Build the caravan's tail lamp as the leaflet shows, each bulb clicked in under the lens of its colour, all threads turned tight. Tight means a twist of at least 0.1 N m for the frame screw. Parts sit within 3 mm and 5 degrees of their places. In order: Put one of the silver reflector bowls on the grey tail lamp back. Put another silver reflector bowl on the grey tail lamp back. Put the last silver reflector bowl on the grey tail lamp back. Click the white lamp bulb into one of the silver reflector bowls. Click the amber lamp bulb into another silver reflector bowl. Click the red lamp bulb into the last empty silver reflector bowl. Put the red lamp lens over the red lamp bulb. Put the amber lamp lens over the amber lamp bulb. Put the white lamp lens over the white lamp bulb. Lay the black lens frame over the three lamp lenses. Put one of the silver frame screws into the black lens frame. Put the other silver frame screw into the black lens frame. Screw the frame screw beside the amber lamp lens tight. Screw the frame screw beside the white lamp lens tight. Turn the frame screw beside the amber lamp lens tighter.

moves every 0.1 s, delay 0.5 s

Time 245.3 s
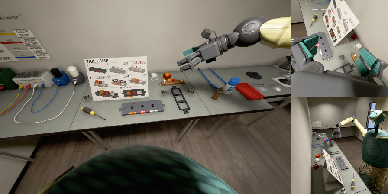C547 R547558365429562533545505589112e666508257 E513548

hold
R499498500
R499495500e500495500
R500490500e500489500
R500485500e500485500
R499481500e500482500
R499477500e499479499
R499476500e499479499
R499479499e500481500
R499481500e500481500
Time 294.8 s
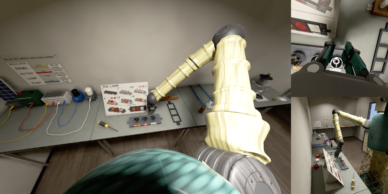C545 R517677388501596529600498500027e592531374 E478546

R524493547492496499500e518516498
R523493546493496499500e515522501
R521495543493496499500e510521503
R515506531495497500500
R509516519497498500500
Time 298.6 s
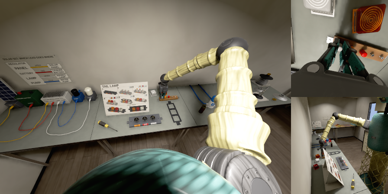C546 R545684434500600500599500515013e605542372 E478546

R480496452e491485498
R479495452e488484499
R478495452e487484499
R479496452e485485500
R480496452e483487501
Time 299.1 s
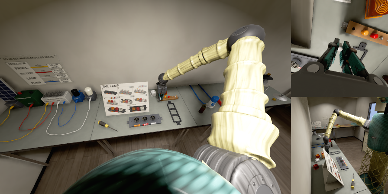C545 R537673416500600501599500515013e606530367 E478546

R479498453e481490503
R481503457e479495506
R487513470e481505510
R493522484e485514512
R498521495e491515510
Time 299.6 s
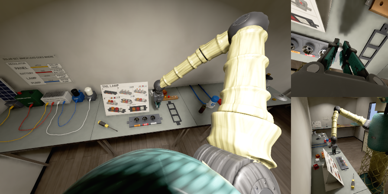C545 R526671390500600500599500515013e600521366 E478546

R499514499e496511506
R499508500
R499505499
hold
R500502500
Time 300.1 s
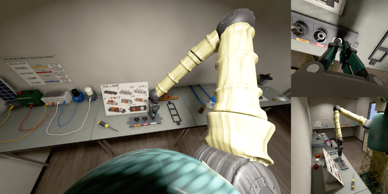C545 R518676371501600500599499515013e589521371 E478546

hold
hold
hold
R500501500
R500504500
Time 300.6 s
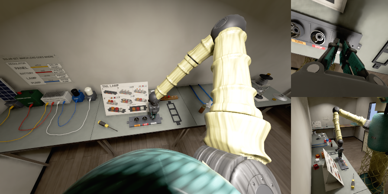C545 R518680370500600500599500515013e587524373 E478546

R500506500
R500505500
R500503500
hold
hold
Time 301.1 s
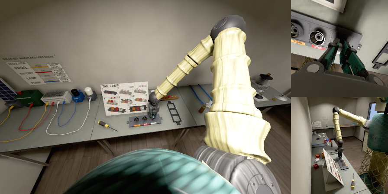C545 R518681370500600500599500515013e587524373 E478546

hold
R500503500
R500507500
R499508500
R499508500
R500509500501500500500
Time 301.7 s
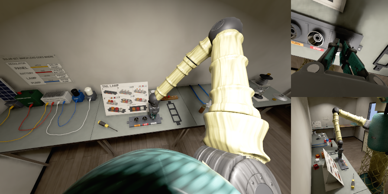C545 R518683370500600500599500515013e586526374 E478546

R500512500
R500514500e500513505
R500516500
hold
hold
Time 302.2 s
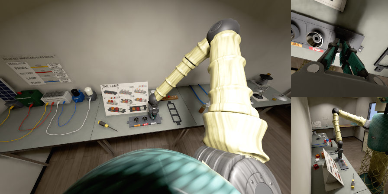C545 R518685371500600499599500515013e585527375 E478546

R500510500
R500505499
R500501499
R500498499
R499497499
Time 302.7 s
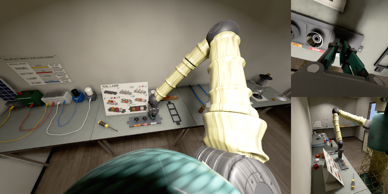C545 R518686371500600501599500515013e585528376 E478546

hold
hold
R499497499499500500512
hold
R500498500500500500500
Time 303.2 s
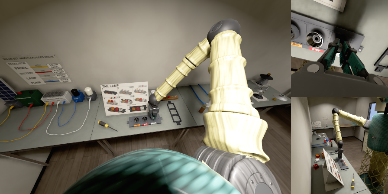C545 R518685370500600501599500515013e585527374 E478546

hold
hold
hold
hold
R501484502500500500503e508489493
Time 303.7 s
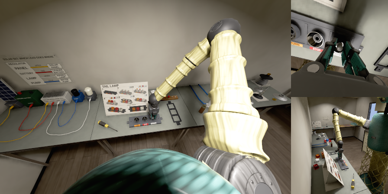C545 R518685370500600500599500515025e585527374 E478546

R504470508500500500503e516479486
R513473522e521483485
R522485537e526493487
R526493545e529502489
R526496547e526507492
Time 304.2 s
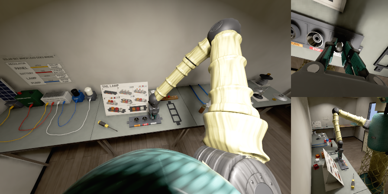C545 R518685370500600500599500515025e585527374 E478546

R527497547e523509494
R526496546e520511495
R526496545e518512496
R526497545e516513497
R526497546e513514499
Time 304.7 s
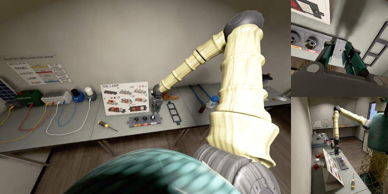C545 R526674385500600500599500515028e598521367 E478546

R526497546e510514500
R525497545e506514502
R524499543e504515503
R518509531e499515506
R510518518e495515508
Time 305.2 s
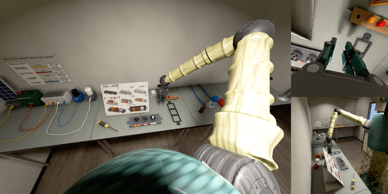C545 R540672411499600500599501515028e610528365 E478546

R503518507e495512507
R500513501
R499507499
R499505499
hold
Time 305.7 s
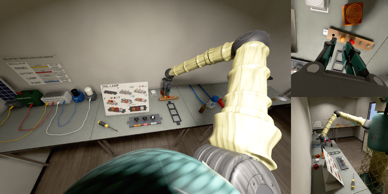C545 R553673435499600500599501515028e613536366 E478546

R499502500
hold
hold
hold
hold
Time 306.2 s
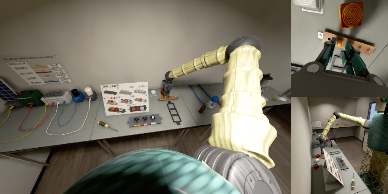C545 R555680437500600500599500515028e611541368 E478546

R499503499
R500506499
R500509499
R500511499
R499509500
R499505500
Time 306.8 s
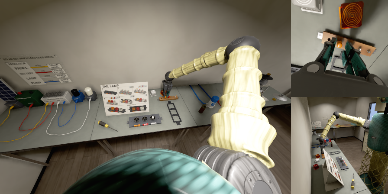C545 R554681437500600500599500515028e611541369 E478546

R500503499
R500501499
hold
R499499500500500499472
hold
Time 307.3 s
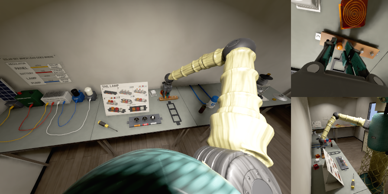C545 R554686436500600500599500515028e609543370 E478546

R499499500500500500500
hold
hold
hold
R499484498
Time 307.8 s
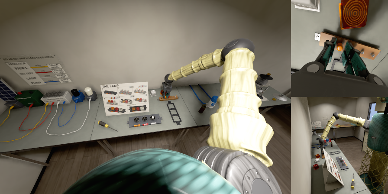C545 R554687436500600500599500515027e609544370 E478546

R496470494e510484490
R487472479
R479484465
R474495459
R472501457e491486500
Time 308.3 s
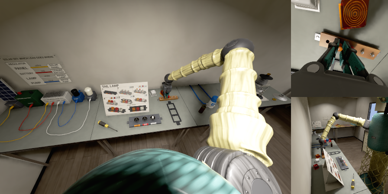C545 R554687437500600500599500515013e609544370 E478546

R470502457
R470501459
R467500460e479487505
R464499461
R463497464
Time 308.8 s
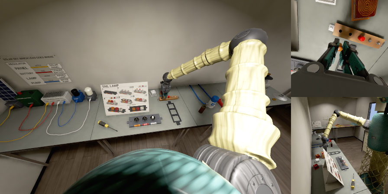C545 R547676424500600501599500515013e610533367 E478546

R461495466e469489507
R459494468e468491507
R458494470e465491507
R458493472e463491506
R457493471e462491505
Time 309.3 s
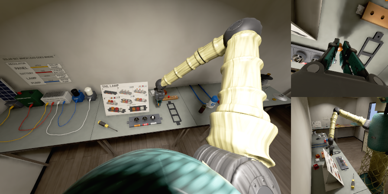C545 R530677401501600501599499515013e598525369 E478546

R457492471500500501500e461492504
R457493470e461494503
R458496472e460496503
R461501474e460500503
R472511481e467508505
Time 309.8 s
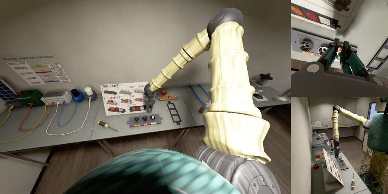C545 R508674383501600500599499515013e578519373 E478546

R486520490
R496520497
R500514500
R500508500
R500505500
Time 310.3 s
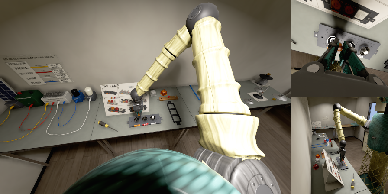C545 R485671367501600500599499515013e555516374 E478546

R500503500
R500502500
hold
hold
hold
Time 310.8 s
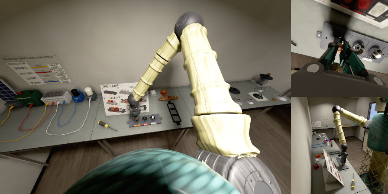C545 R481680364500600500599500515013e547522377 E478546

R500502501
R501504501
R501506501
R500506500
hold
R500501499
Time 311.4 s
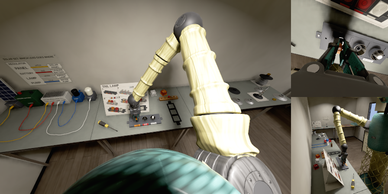C545 R481681365500600500599500515013e546522377 E478546

hold
hold
R500503500e502505502
R500507500
R500509500
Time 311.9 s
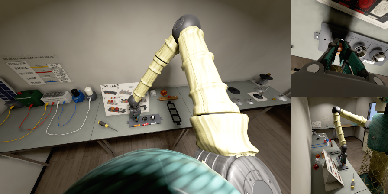C545 R482683365500600500599500515013e545524378 E478546

R500508500
R500510500
R500512500
R500514500
R500516500
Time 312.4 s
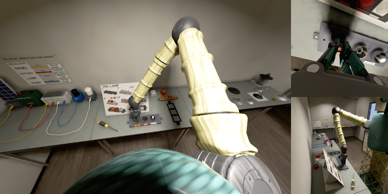C545 R482685365500600500599500515013e545526378 E478546

R500517500
hold
hold
R500511500
R500506500
R500502499
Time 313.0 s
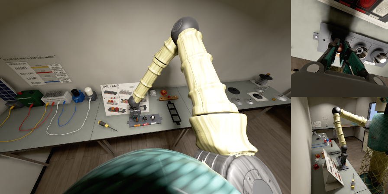C545 R481685366500600501599500515013e544526379 E478546

R499499499e503501501
R499498499
hold
hold
R499498499500500500512
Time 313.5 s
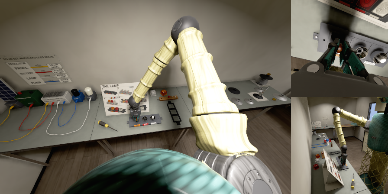C545 R482685365500600500599500515013e545525378 E478546

hold
hold
hold
hold
hold
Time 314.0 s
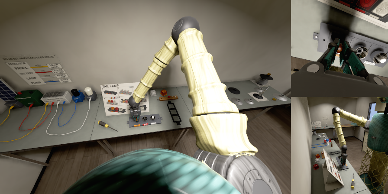C545 R482685365500600500599500515013e545526378 E478546

R501483501
R503467503500500500503e518476490
R510459508500500500503e532473488
R520460515e542476487
R529471525e547484489
R536485531e549496492
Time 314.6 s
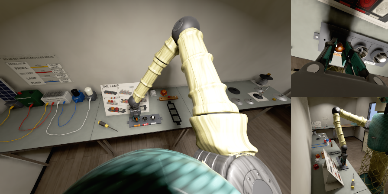C545 R482684365500600500599500515025e545526378 E478546

R539495534e547504494
R540498534e543507494
R540499534e540508494
R540500534500500499500e538509493
R540500535e536510492
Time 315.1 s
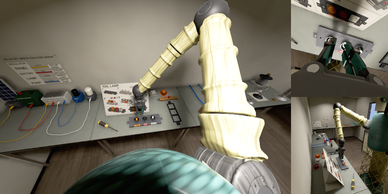C545 R492665374499600501599500515028e564513372 E478546

R540500535e535511492
R540500534e532511492
R540500533e529511492
R539499533e527512492
R540499534e526513492
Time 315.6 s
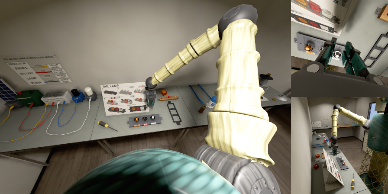C545 R514664393500600500599500515028e589517369 E478546

R540500534e523514493
R539500534e520514494
R539500535e518514495
R539501533e514514497
R535510530e509517501
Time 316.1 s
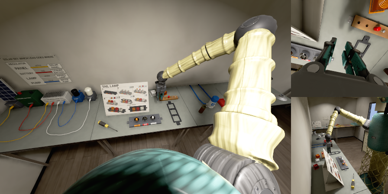C545 R536664413500600500599500515028e607524364 E478546

R529519525e503519505
R518526515e497517508
R507527507e494515509
R500521502e493511508
R498513499e495506505
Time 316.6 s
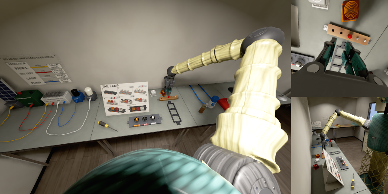C545 R557665432499600500599501515028e619532361 E478546

R499508499e497504503
R500505499e499503502
R500503499
R499502500
hold
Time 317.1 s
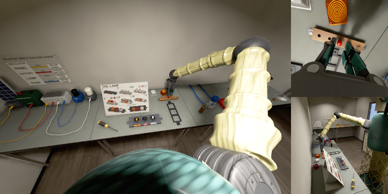C545 R564678438500600500599500515028e618541364 E478546

R499499499
hold
hold
hold
R500503500
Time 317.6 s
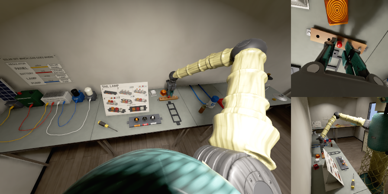C545 R564681438500600500599500515028e617542365 E478546

R500506499
R500509499
R499510499
R499509499
R499506500
R499503500
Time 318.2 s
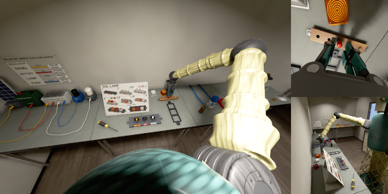C545 R564681438500600500599500515028e617543366 E478546

hold
hold
R500499499500500500472
hold
hold
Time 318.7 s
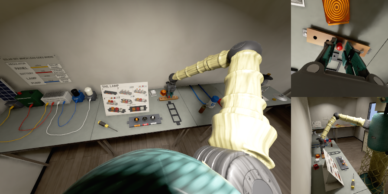C545 R564686438500600500599500515028e615545367 E478546

hold
hold
hold
R498484498
R494469494e508483490
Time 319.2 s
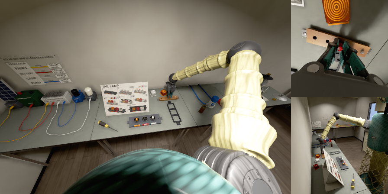C545 R564687438500600500599500515013e615545367 E478546

R483469482e505480491
R472479470e498480495
R465489465e491481499
R463495462e486483502
R463497462e483484504
R463496461e481485505
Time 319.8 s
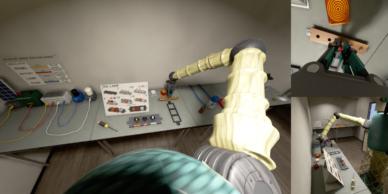C545 R563680437500600500599500515013e617541365 E478546

R463496461e479485505
R463496461e476487506
R463497461e475487506
R463497462e472487507
R463497461e469487507
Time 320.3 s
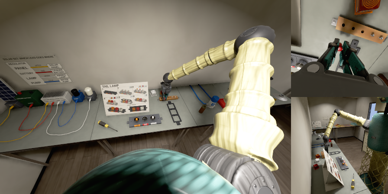C545 R546674418500600501599500515013e612530364 E478546

R463496461e468489507
R463496462e467490507
R463497462e465491507
R464500462e463494507
R466503465e463497507
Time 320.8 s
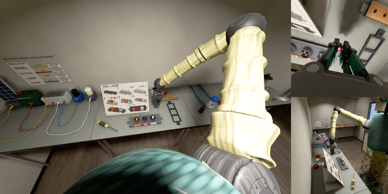C545 R526672396500600501599500515013e598522368 E478546

R476513476e469507510
R487522487e477515511
R496521496e489516509
R500515499
R501508500
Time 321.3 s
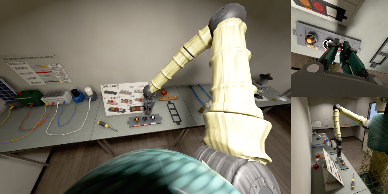C545 R506670375501600500599499515013e577516371 E478546

R500505499
R499503500
hold
hold
hold
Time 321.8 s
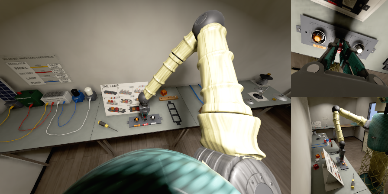C545 R499679367500600500599500515013e566522376 E478546

R500500499
hold
hold
hold
R500502500
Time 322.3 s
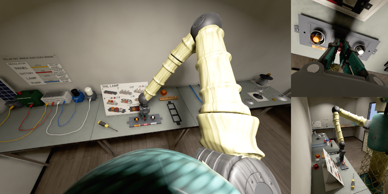C545 R499681367500600500599500515013e565523376 E478546

R500504500
R500505500
R500506500
hold
hold
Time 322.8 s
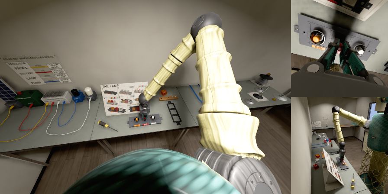C545 R499681367500600500599500515013e565523377 E478546

hold
R500503500
R500507500
R499508500
R499509500
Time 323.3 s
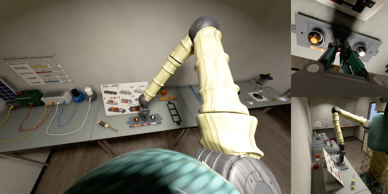C545 R500684367500600500599500515013e564525377 E478546

R499511500
R500513500
R500515499e499514505
R500517499
hold
hold
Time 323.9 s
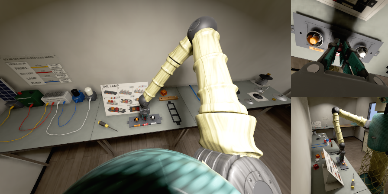C545 R500685368501600500599499515013e563526379 E478546

R500511500
R500505500
R500501500
R499498500
hold
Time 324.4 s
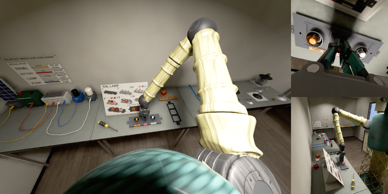C545 R499685368500600501599499515013e563526379 E478546

hold
R499497500500500500512
hold
hold
R500500499
